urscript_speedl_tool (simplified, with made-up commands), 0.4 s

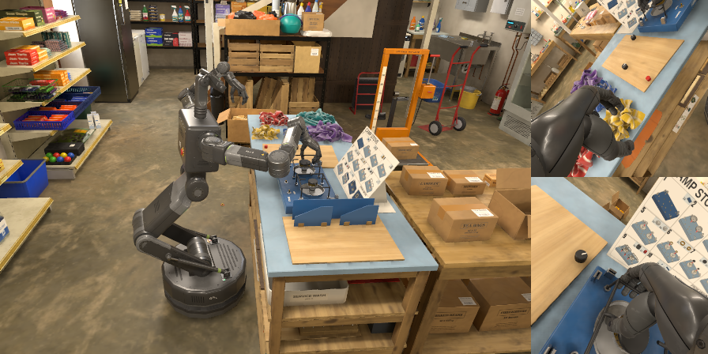R 256 851 1733, -9 99 8, 99 8 11, 46, tips 15 16 123, 21 80 124, 4 74 124, -13 77 121, -27 89 109. L -146 719 2229, 0 100 0, -94 0 35, 53, tips 15 -13 124, 24 -81 125, 6 -81 125, -10 -40 66, -22 -39 59. Base. Camera 962, 2 49 87, 100 -3 0

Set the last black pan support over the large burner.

right: speedl(in_tool([-0.001, 0.001, 0.020, 0.00, 0.00, 0.00]), a=5)
right: rq_move(173)
right: set_thumb([0.000, 0.000, 0.000])
right: set_index([0.000, 0.000, 0.000])
right: set_middle([0.000, 0.000, 0.000])
right: set_ring([0.000, 0.000, 0.000])
right: set_little([0.000, 0.000, 0.000])
left: speedl(in_tool([0.000, 0.001, 0.000, 0.00, 0.00, 0.00]), a=5)
left: rq_move(114)
left: set_thumb([0.000, 0.000, 0.000])
left: set_index([0.000, 0.000, 0.000])
left: set_middle([0.000, 0.000, 0.000])
left: set_ring([0.000, 0.000, 0.000])
left: set_little([0.000, 0.000, 0.000])
set_base([0.000, 0.000, 0.000])
